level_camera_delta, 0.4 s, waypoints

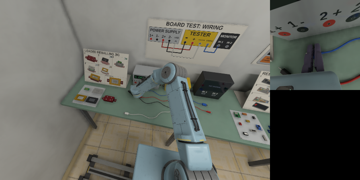R 48 726 644, 16 67 73, 97 1 -23, 4. Base. Camera 748, 0 76 65, 100 0 0

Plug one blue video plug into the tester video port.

R494493473500500500504 B500500500
